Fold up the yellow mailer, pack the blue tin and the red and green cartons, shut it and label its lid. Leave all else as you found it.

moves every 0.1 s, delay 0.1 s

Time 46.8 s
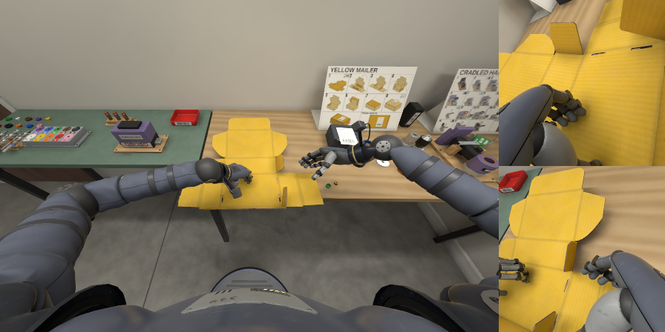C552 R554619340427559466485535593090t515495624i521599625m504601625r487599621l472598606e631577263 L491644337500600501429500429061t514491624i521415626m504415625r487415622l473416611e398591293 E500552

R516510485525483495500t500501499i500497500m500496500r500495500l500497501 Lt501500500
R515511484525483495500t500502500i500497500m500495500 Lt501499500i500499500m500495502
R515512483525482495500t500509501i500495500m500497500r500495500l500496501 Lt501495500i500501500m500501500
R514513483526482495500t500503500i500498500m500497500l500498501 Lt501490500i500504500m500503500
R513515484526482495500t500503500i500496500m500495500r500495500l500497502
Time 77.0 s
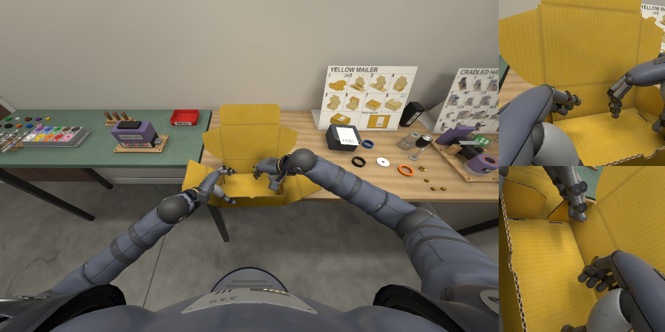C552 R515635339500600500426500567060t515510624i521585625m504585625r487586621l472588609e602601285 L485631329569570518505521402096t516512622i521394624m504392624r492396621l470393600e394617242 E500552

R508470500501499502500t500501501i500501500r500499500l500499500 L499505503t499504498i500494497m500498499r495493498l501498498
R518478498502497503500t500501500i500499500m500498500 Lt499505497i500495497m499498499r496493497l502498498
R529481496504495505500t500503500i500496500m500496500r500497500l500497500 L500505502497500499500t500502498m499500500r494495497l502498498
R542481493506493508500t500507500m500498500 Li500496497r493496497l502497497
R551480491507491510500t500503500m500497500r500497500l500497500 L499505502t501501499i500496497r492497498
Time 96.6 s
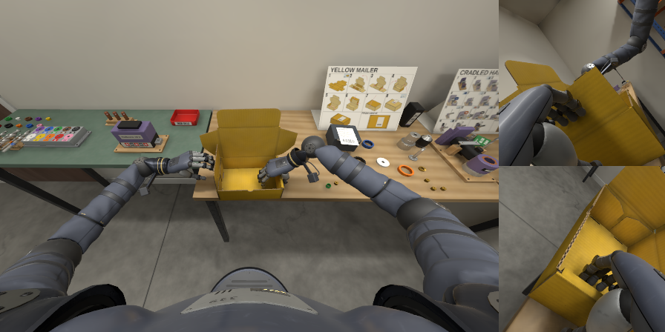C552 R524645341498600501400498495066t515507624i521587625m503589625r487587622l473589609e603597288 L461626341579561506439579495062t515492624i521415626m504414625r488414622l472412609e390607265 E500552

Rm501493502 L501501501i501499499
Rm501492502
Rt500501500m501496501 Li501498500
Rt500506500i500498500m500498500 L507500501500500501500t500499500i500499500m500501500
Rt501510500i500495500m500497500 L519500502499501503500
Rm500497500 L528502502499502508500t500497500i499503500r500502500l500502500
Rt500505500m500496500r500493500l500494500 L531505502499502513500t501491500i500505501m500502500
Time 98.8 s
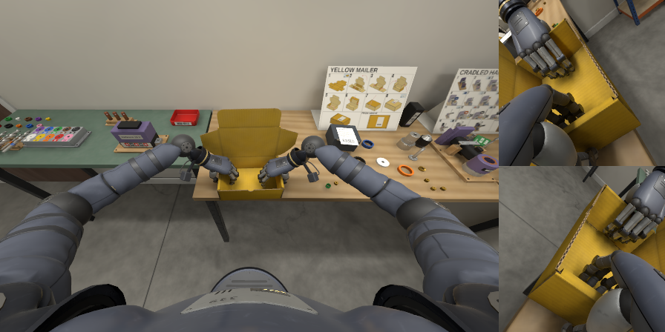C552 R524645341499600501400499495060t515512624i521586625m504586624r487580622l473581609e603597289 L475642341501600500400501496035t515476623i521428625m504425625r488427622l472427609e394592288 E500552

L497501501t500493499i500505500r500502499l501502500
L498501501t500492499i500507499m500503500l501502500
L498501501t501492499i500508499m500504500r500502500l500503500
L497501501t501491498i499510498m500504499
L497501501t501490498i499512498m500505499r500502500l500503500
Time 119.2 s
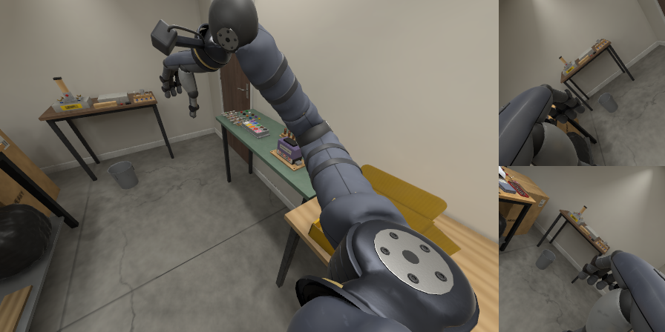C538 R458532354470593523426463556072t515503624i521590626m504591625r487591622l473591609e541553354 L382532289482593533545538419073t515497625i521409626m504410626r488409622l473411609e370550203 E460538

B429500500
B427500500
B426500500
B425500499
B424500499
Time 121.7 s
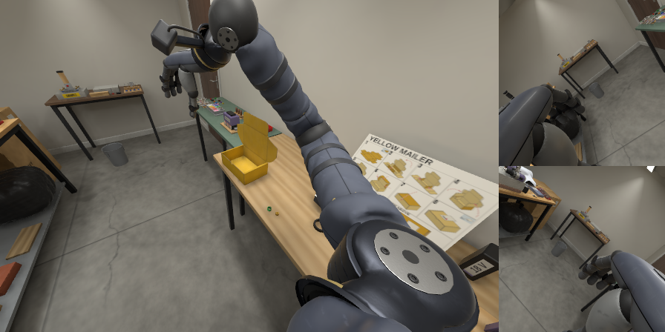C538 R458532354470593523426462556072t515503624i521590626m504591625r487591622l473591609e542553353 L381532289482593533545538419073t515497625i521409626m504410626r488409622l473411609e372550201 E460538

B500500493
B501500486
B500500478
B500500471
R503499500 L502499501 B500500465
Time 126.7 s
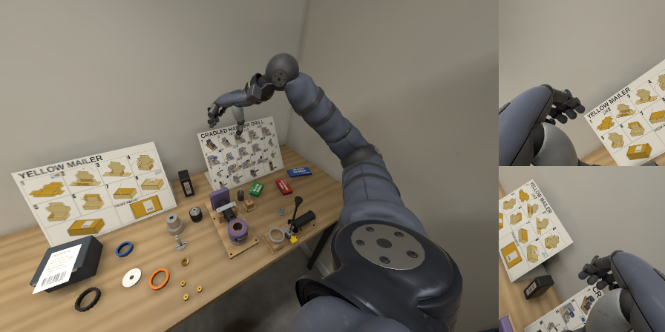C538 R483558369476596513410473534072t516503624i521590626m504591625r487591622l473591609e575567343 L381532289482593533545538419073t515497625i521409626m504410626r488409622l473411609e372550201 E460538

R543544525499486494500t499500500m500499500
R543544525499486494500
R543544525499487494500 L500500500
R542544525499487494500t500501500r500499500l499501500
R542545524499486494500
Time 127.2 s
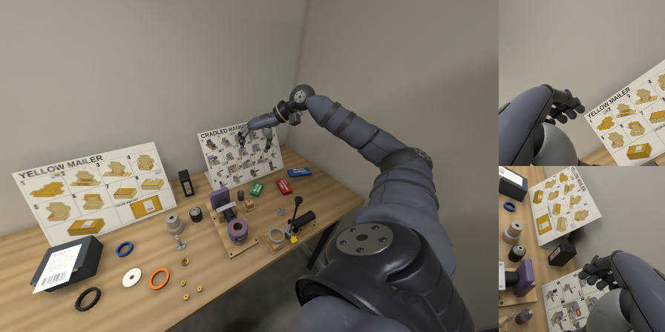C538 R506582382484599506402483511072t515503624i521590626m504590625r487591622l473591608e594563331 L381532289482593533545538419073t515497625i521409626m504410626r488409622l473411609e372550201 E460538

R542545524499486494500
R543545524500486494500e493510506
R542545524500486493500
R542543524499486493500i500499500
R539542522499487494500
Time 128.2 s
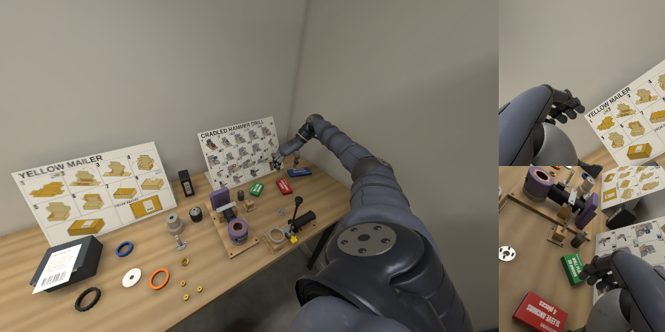C538 R542619402499600499404499471071t515504624i521589626m504590625r487590622l472592608e583575337 L381532289482593533545538419073t515497625i521409626m504410626r488409622l473411609e372550200 E460538

hold
hold
hold
R500519500
R500540498
R500554497
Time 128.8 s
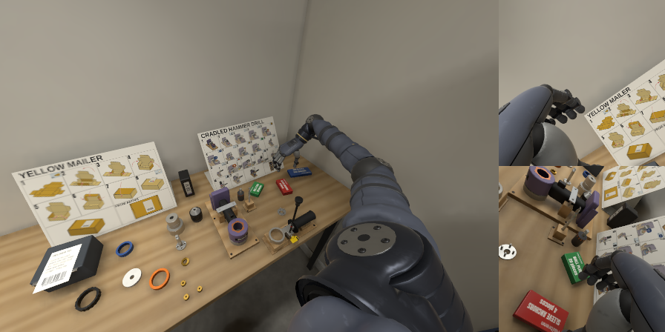C538 R542622402500600500404500471071t515504624i521589626m504590625r487590622l472592608e583576337 L381532289482593533545538419073t515497625i521409626m504410626r488409622l473411609e372550201 E460538

R501555498
R500549499
R500537499t500504500i500497500m500496500r500497500l500497501
R500519499t500512500i500489500m500488500r500489500l500489501
R500506500m500488500r500489500l500487501
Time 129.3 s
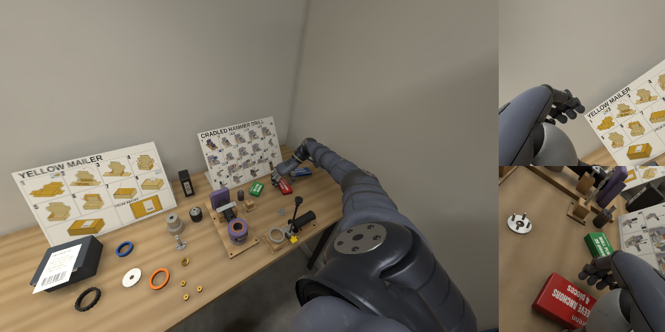C538 R542647401500600500404500471069t515505624i521589626m504589625r487589622l472592608e578585337 L381532289482593533545538419073t515497625i521409626m504410626r488409622l473411609e372550200 E460538

R500500500t500511500i500489500m500489500r500489500l500489500
Rt500501500i499500500m500501500r500496499l500497499
Rt500505500i499500500m500502500
Rt501510498i500498499m500500499l500501500
Rt501512498i500496499
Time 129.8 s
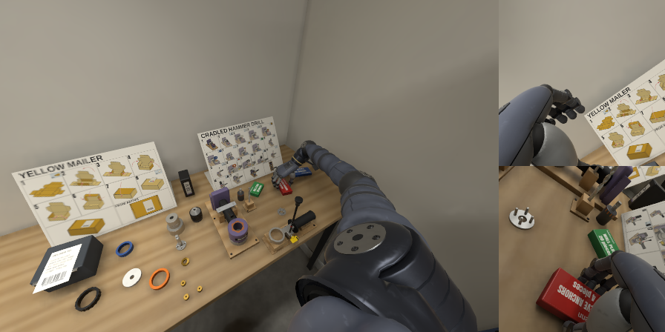C538 R542649401500600500404500471050t515515625i521579626m504580625r487578621l472578609e577586337 L381532289482593533545538419073t515497625i521409626m504410626r488409622l473411609e372550201 E460538

Rt501514498i500491499m500494499r500498500l500498500
Rt500512498m500494499l500495500
Rt500512498i500490499
Rt500513498r500497500
Ri500492499m500495500
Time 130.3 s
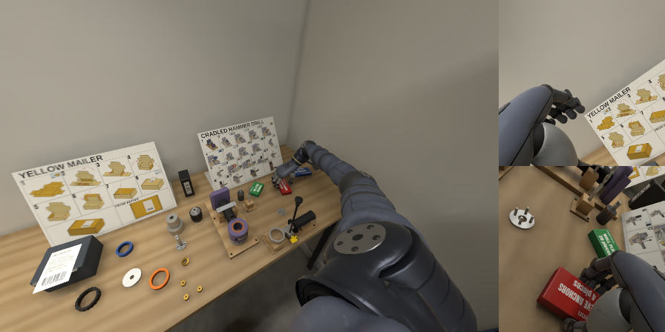C538 R542649401500600500404500471045t516517624i521578625m504578625r487577621l472575609e577586337 L381532289482593533545538419073t515497625i521409626m504410626r488409622l473411609e372550201 E460538

hold
hold
R500499500
R500498500
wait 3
R500484499e508490499
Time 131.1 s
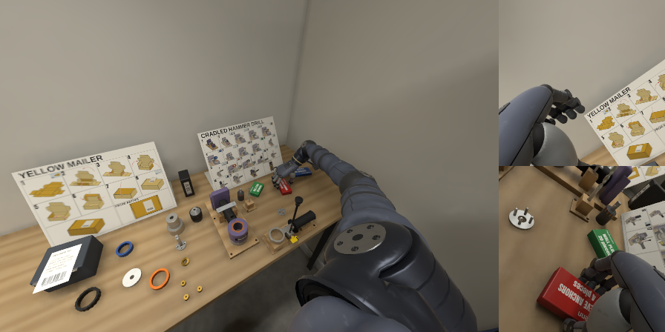C538 R542649401500600500404500471045t516517624i521577625m504577626r487577622l472574609e577586337 L381532289482593533545538419073t515497625i521409626m504410626r488409622l473411609e372550201 E460538

R501470500500501500500
R503467502500504500500
R503474503500507500500
R506481506500511500500
R509487509500515500500t499514498
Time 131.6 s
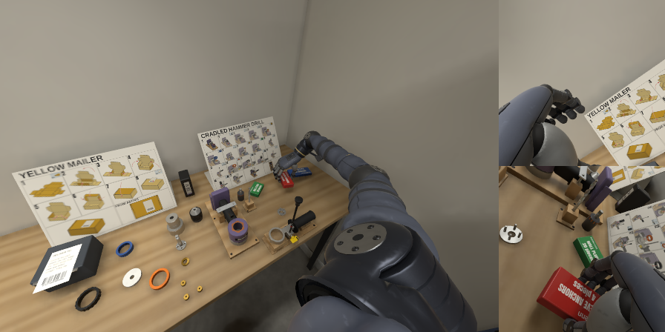C538 R543636402500600500402500478045t516517624i521577625m504577626r487577622l472574609e583580336 L381532289482593533545538419073t515497625i521409626m504410626r488409622l473411609e372550201 E460538

R511492512500520500500
R513495515500524500500
R516497517500528500500
R517499518501530500500
R517499519501531500500
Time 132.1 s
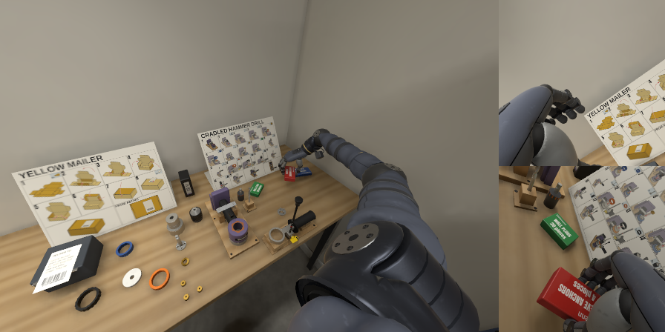C538 R551634411500600500403500526045t515517624i521577625m504577626r487577622l472574609e591575332 L381532289482593533545538419073t515497625i521409626m504410626r488409622l473411609e372550201 E460538

R517499519501532500500
R518499519500532500500
R518499519500532500500
R517499520500532500500
R517499520501532500500
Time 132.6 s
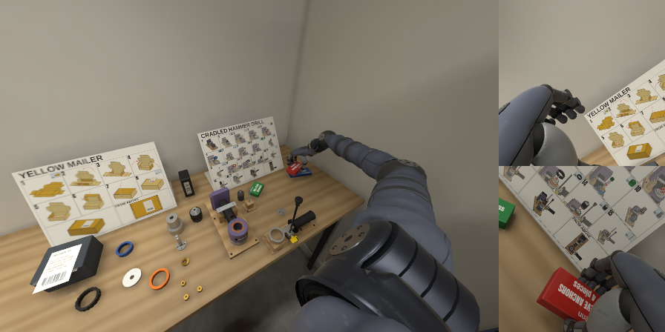C538 R560633420500600499430501571045t515517624i521577625m504577626r487577622l472574609e595571329 L381532289482593533545538419073t515497625i521409626m504410626r488409622l473411609e372550201 E460538

R517499519501532500500
R516499518501530500500
R513499515500525500500
R510499511500518500500
R505499505500510500500
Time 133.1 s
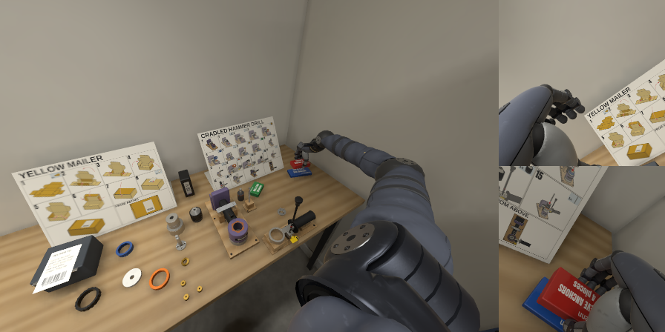C538 R568633430500600500474500597045t515517624i521577625m504577626r487577622l472574609e594570330 L381532289482593533545538419073t515497625i521409626m504410626r488409622l473411609e372550201 E460538

R502500501
hold
hold
R501511500e498501501
R502524500
R502527500
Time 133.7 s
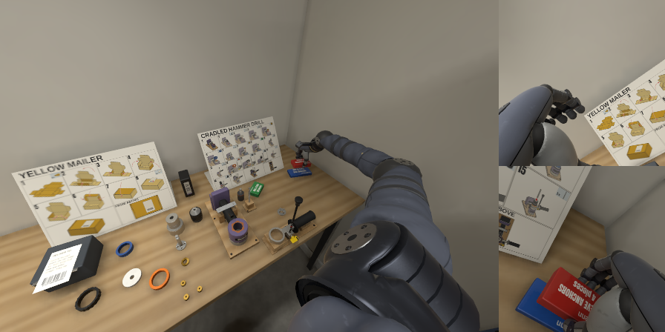C538 R569635431500600500480500598045t515517624i521577625m504577626r487577622l472574609e593571331 L381532289482593533545538419073t515497625i521409626m504410626r488409622l473411609e372550201 E460538

R503523500t499510498i500494499m501497499
R502513500t500503500i500498500m500499500r500499500
Rt500499500i500501500m500501500r500501500l500501500
Rt500498500i500503500m500502500r500503500l500503500
Rt500497500i500504500m500504500r500504500l500504500
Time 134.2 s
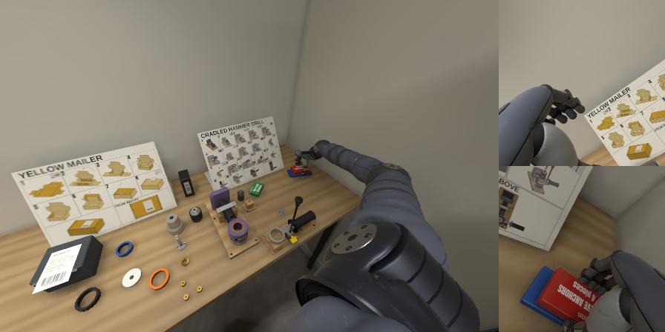C538 R570645431500600500480500598047t515515625i521578626m504578626r487577622l472574609e590576332 L381532289482593533545538419073t515497625i521409626m504410626r488409622l473411609e372550200 E460538

Rt500496500i500504500m500505500r500505500l500505500
Rt500492500i500506500m500507500r500508500l500510500
Rt500494500i500505500r500506500
hold
hold
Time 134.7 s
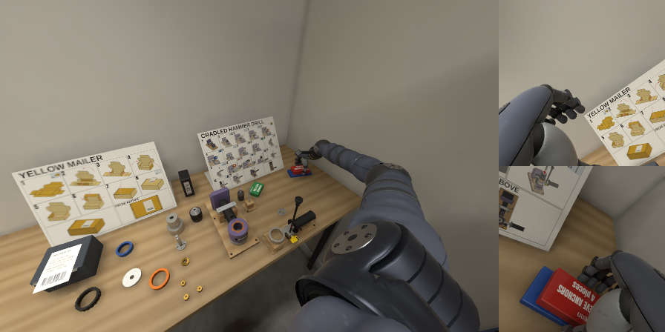C538 R570645431500600500480500598063t515508625i521586626m504586626r487587622l472586609e590576332 L381532289482593533545538419073t515497625i521409626m504410626r488409622l473411609e372550201 E460538

Rl500501500
hold
Rl500501500
Rl500501500
Rl500501500
R500498500
R500485500
R500471500
R499465499
R498467498
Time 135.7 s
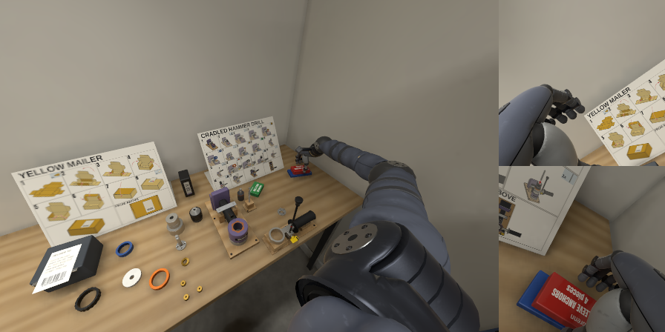C538 R570639431500600500480500598064t515507624i521586626m504586626r487587622l472589609e592573331 L381532289482593533545538419073t515497625i521409626m504410626r488409622l473411609e372550200 E460538

R493474496500497500500
R487482493500494500500i500501500m500501500r500501500l500501500
R478488488500490500500
R469490483500486500500t500499500i500502500r500502500l500501500
R457491477499482500500i500501500m500501500
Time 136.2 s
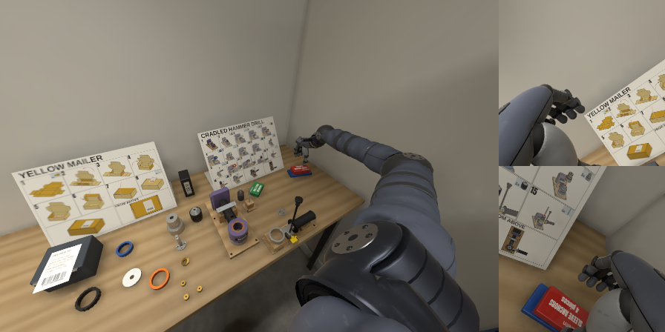C538 R564626428500600500472500596065t515507624i521587626m504587626r487587622l472590609e596565329 L381532289482593533545538419073t515497625i521409626m504410626r488409622l473411609e372550201 E460538

R449492473500478500500t500498500i500501500m500502500l500501500
R445494470500476500500i500501500
R445494470499476500500t500498500i500502500r501501500l500501500
R445493470499476501500
R445494470500476501500m500501500r500502500l500502499
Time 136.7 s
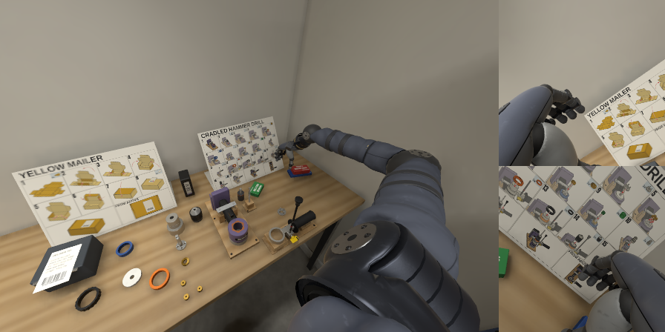C538 R538622413501600500437500578069t515505624i521588626m504589626r487589622l473590609e597564329 L381532289482593533545538419073t515497625i521409626m504410626r488409622l473411609e372550201 E460538

R446493470500476501500t500499500
R448494472499477500500t500499500i500501500m500501500
R458495477499481500500m500501500
R469496484500486500500t500499500l500501500
R484498491e494502504
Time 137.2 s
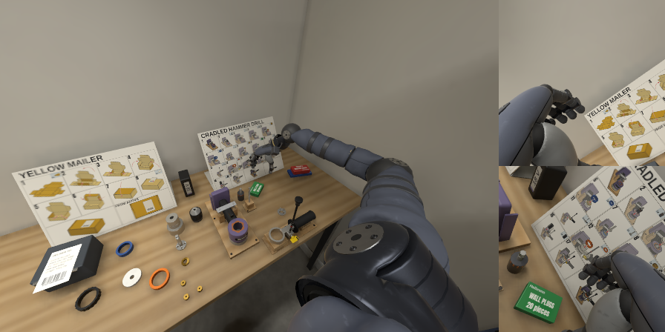C538 R512619398500600500411500546071t515504625i521590626m504590626r487591622l473592608e590573333 L381532289482593533545538419073t515497625i521409626m504410626r488409622l473411609e372550201 E460538

R495499497500498501500e498498502
hold
hold
hold
hold
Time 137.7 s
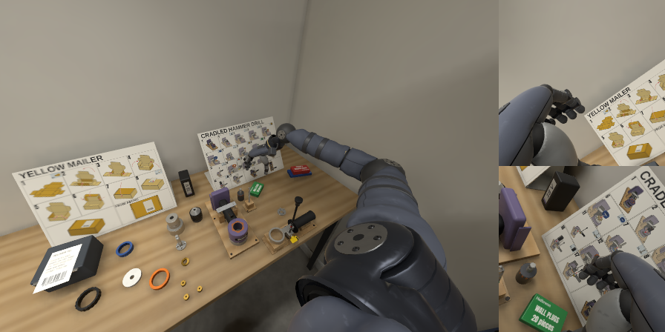C538 R507619396500600500408500540072t515503625i521590626m504590626r487591622l473593608e588574334 L381532289482593533545538419073t515497625i521409626m504410626r488409622l473411609e372550201 E460538

hold
R501501500
hold
hold
hold
R500519500
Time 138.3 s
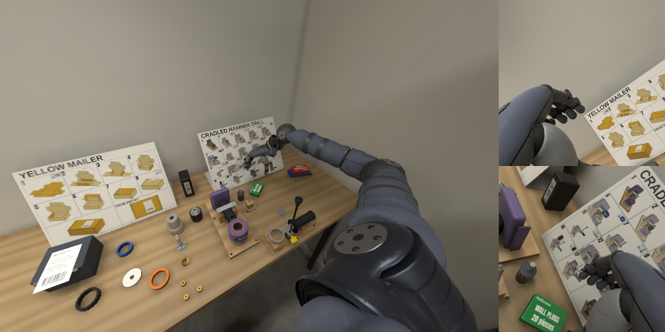C538 R507619396500600500408500540072t515503625i521590626m504590626r487591622l473593608e588574334 L381532289482593533545538419073t515497625i521409626m504410626r488409622l473411609e372550201 E460538

R500540501
R500555500
R500556501500501500500
R500549500
R500536499t500504500i500497500m500496500r500496500l500496501
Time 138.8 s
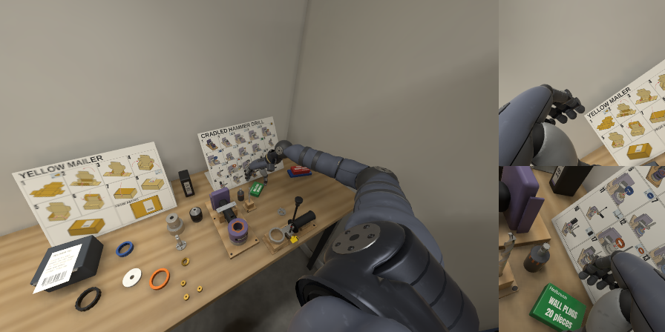C538 R507639397500600500409500540072t515503625i521590626m504590626r487591622l473593608e586581333 L381532289482593533545538419073t515497625i521409626m504410626r488409622l473411609e372550200 E460538

R500519499t500511500i500489500m500488500r500488500l500488501
R500506500t500511500i500489500m500488500l500488501
Rt500511500i500489500m500489500r500490500l500493500
Rt500503500i500495500l500496500
Rt500499500i500499500m500499500r500495500l500495500
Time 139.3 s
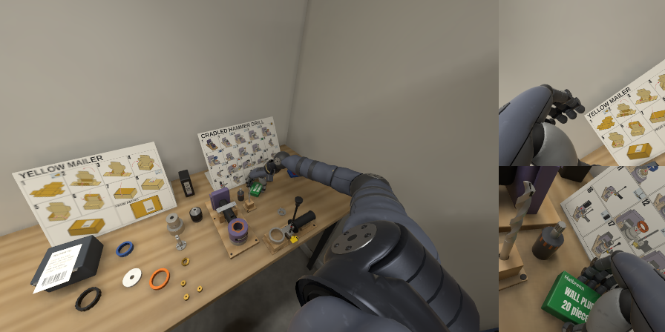C538 R507649397500600500409500541050t515514625i521579626m504579626r487579622l473580609e584585333 L381532289482593533545538419073t515497625i521409626m504410626r488409622l473411609e372550201 E460538

Rt500506499i500498499m500499499
Rt500513498i500495499m500498499r500499500
Rt500514498i500494499m500497499r500497499
Rt500515498i500491499m500494499l500499500
Rm500493499l500497500
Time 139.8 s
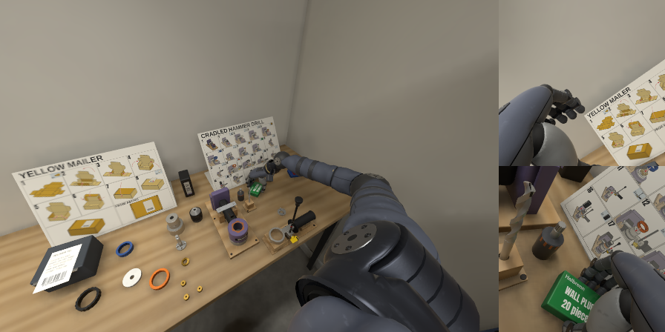C538 R507649397500600500409500541048t516515624i521577625m504577625r487577622l473576609e584585333 L381532289482593533545538419073t515497625i521409626m504410626r488409622l473411609e372550201 E460538

hold
hold
R500482500m501495499
R501465500
R502460501
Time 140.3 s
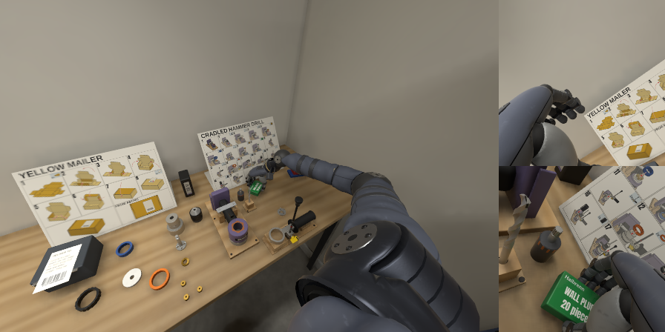C538 R507644397500600500409500541047t516514624i521576625m504576625r487576621l473573609e585584333 L381532289482593533545538419073t515497625i521409626m504410626r488409622l473411609e372550200 E460538

R504467501500502500500
R508473504500504500500
R514479508500506500500
R520487511499508500500
R527492514499511500500
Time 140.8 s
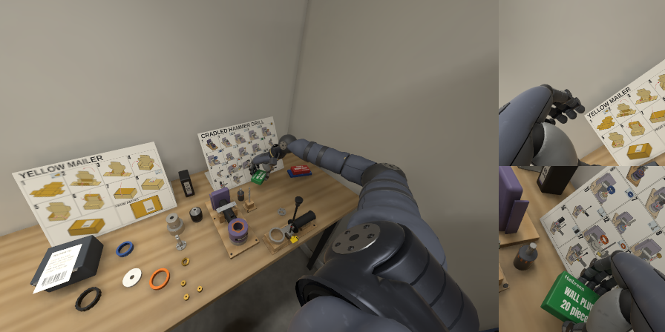C538 R512629399500600500412500547047t516514624i521576625m504576625r487576621l473573609e589576333 L381532289482593533545538419073t515497625i521409626m504410626r488409622l473411609e372550201 E460538

R537497520500517500500
R547500525500521500500
R554501528500523500500
R556501530500524500500
R556501531500525499500
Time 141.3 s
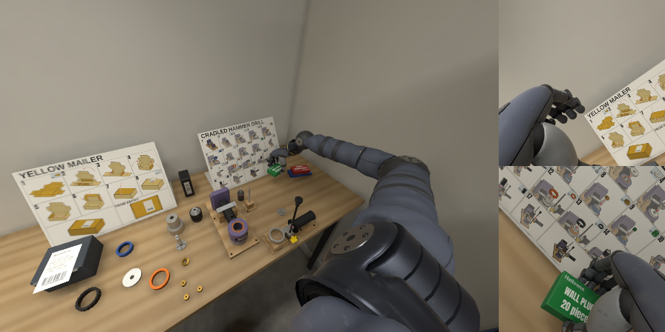C538 R535629412499600500433500574047t516514624i521576625m504576625r487576621l473573609e595568330 L381532289482593533545538419073t515497625i521409626m504410626r488409622l473411609e372550201 E460538

R556501530500525499500
R555502530501524499500
R553502528501523500500
R543501523500519500500
R531500517500514499500
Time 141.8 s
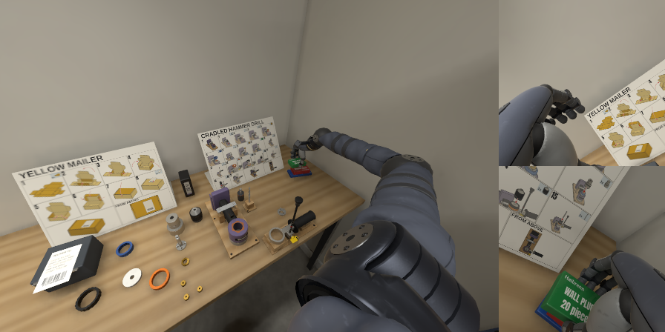C538 R564630427499600500471500596047t516514624i521576625m504576625r487576621l473573609e596567329 L381532289482593533545538419073t515497625i521409626m504410626r488409622l473411609e372550201 E460538

R516500509500507499500
Rt499514498m500495499r501498500
hold
hold
R500511500
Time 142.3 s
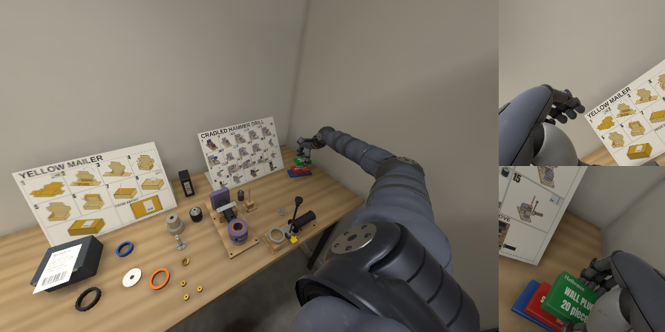C538 R570630431500600500480500598047t516514624i521576625m504576625r488576622l473573609e594570331 L381532289482593533545538419073t515497625i521409626m504410626r488409622l473411609e372550201 E460538

R500522500e496507502
R500526500e495507503
R500519500t499511499i499495499m500496499e496508502
R500511500t500504500i500498500m500499500r500499500e497506501
Rt500499500i500501500m500501500r500501500l500501500
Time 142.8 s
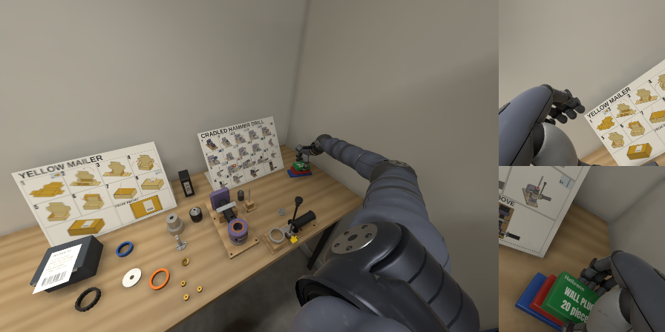C538 R570639431500600499479501598047t515514624i521576625m504576625r488576622l473573609e592573331 L381532289482593533545538419073t515497625i521409626m504410626r488409622l473411609e372550200 E460538

Rt500498500i500502500m500502500r500503500l500503500
Rt500497500i500504500m500504500r500504500l500504500
Rt500496500i500504500m500504500r500505500l500505500
Rt500490500i500512500m500512500r500513500l500514500
Rt500490500i500512500m500513500r500513500l500515499
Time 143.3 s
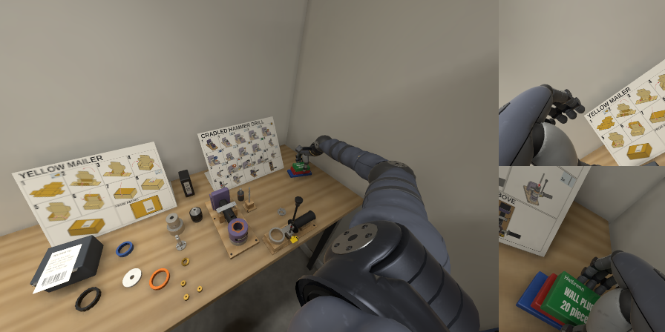C538 R570640431500600500479500598056t515510625i521581625m504581626r488581622l473578609e592574331 L381532289482593533545538419073t515497625i521409626m504410626r488409622l473411609e372550200 E460538

Rt500493500
Rl500506498
hold
hold
R500510499
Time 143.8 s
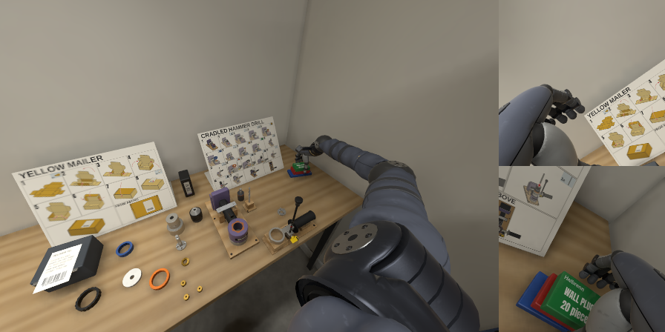C538 R570640431500600500479500598076t515501625i521592625m504593626r488593622l473594608e592574332 L381532289482593533545538419073t515497625i521409626m504410626r488409622l473411609e372550201 E460538

R500521499
R499525500
R499521501
R500513500
hold
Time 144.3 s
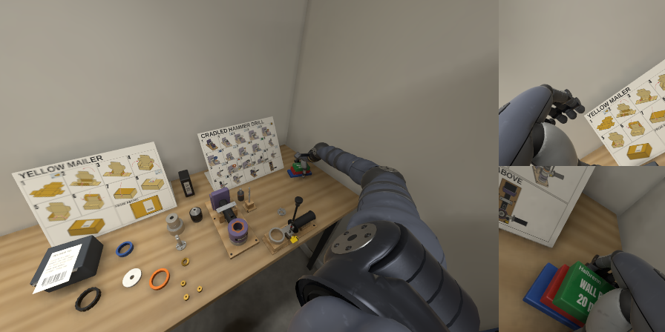C538 R570649431500600499479500598076t515501625i521592625m504593626r488593622l473594607e589578332 L381532289482593533545538419073t515497625i521409626m504410626r488409622l473411609e372550200 E460538

hold
Rt500504500i500495500m500496500r500496500l500496501
Rt500511500i500487500m500488500r500488500l500489502
Rt500511500
Rt500511500i500490500m500488500r500489500
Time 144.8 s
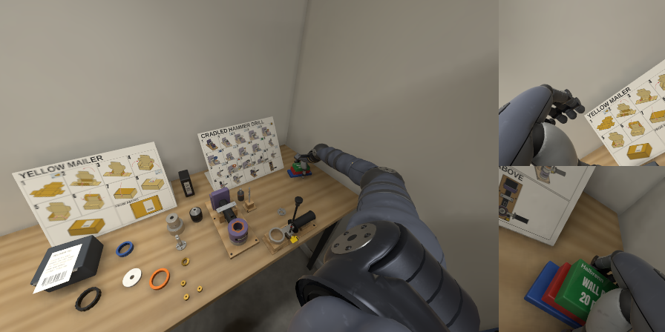C538 R570650431500600500479500598063t515507625i521584625m504585626r488585622l473586609e589579332 L381532289482593533545538419073t515497625i521409626m504410626r488409622l473411609e372550201 E460538

Rt500508500m500495500r500495500l500496500
Rt500499500i500499500m500500499r500494500l500494500
Rt500506499i500497499m500500499r500499500
Rt500513498i500494499m500497499r500499500
Rt500518497i499492499m500496499r500498499
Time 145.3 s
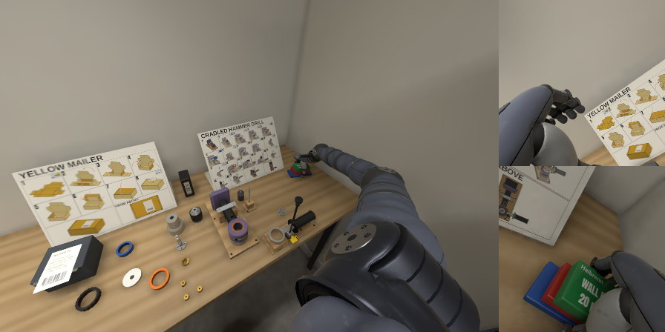C538 R570650431500600500479500598054t516511624i521579625m504580625r487579622l473578609e589579332 L381532289482593533545538419073t515497625i521409626m504410626r488409622l473411609e372550201 E460538

Rt500517498
Rt500518498i500489499m500494499l500497500
Rr500498500
Ri500489499
hold
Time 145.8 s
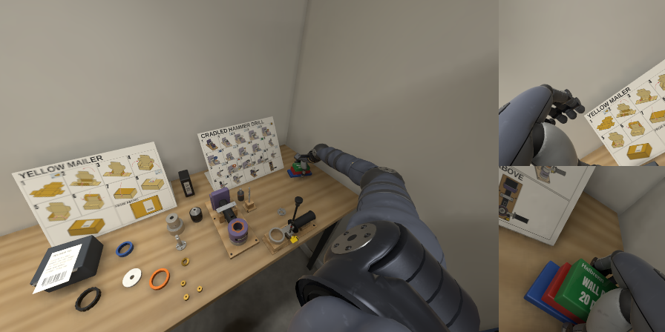C538 R570650431500600500479500598051t516513624i521579625m504579625r487579622l473575609e589579332 L381532289482593533545538419073t515497625i521409626m504410626r488409622l473411609e372550200 E460538

hold
hold
R500499499
hold
hold
R500499500
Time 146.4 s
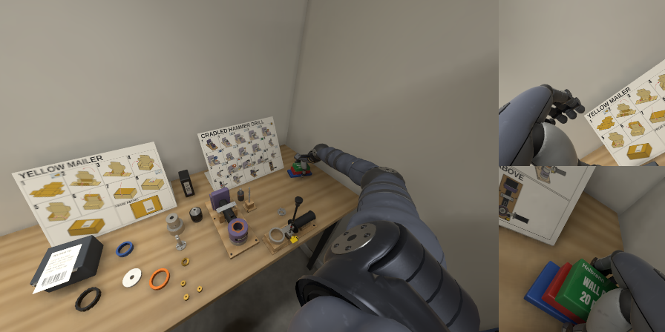C538 R570650430500600500479500598051t516513624i521579625m504579625r487579622l473575609e589579332 L381532289482593533545538419073t515497625i521409626m504410626r488409622l473411609e372550200 E460538

hold
R500492500
R500481500
R500467500
R500456499
R500450499
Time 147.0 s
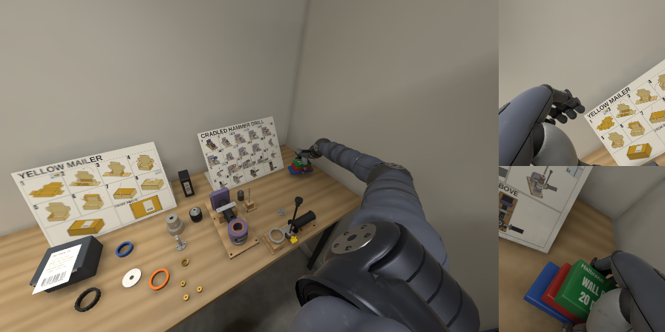C538 R570641430500600500479500598051t516513624i521579625m504579625r487579622l473575609e591575331 L381532289482593533545538419073t515497625i521409626m504410626r488409622l473411609e372550200 E460538

R499449499
R497453499
R496459498
R493463496
R490465494500499500500
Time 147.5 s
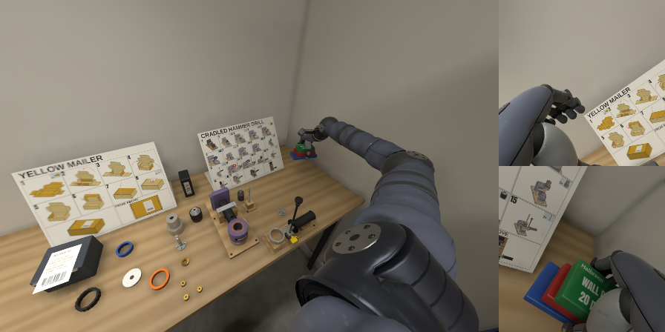C538 R568618430500600500480500598051t516513624i521579625m504579625r487579622l473575609e595565330 L381532289482593533545538419073t515497625i521409626m504410626r488409622l473411609e372550200 E460538

R487465492501498500500
R483465490
R479464489500498501500
R476465487500497501500
R472464485500497500500
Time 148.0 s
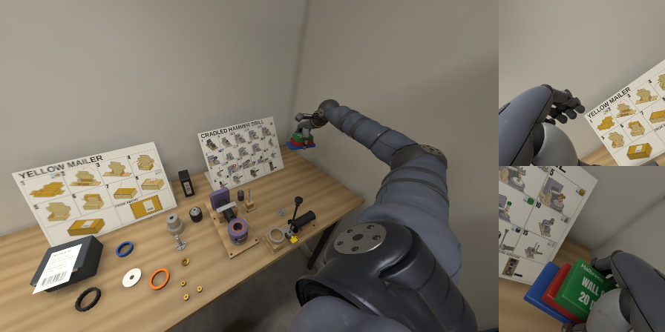C538 R560600425500600501477499597051t516513624i521579625m504579625r487579622l473575609e597560328 L381532289482593533545538419073t515497625i521409626m504410626r488409622l473411609e372550200 E460538

R468463483500496500500
R466461481500496500500
R465461481500496500500
R465461481500496500500
R465462481500496501500
